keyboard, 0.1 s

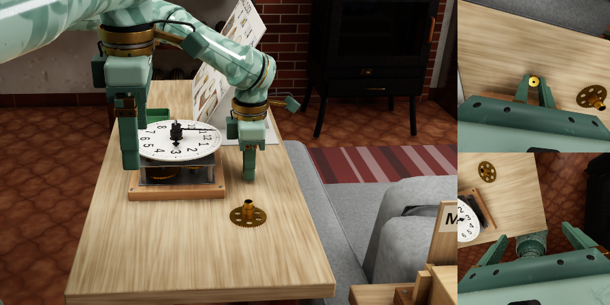R -121 303 629, 0 100 0, 7 0 -100, 110. L 46 507 913, 1 100 1, 6 1 -100, 19. Base. Camera 1304, 1 46 89, 100 -1 0

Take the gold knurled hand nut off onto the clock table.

L> d1 f2 x19
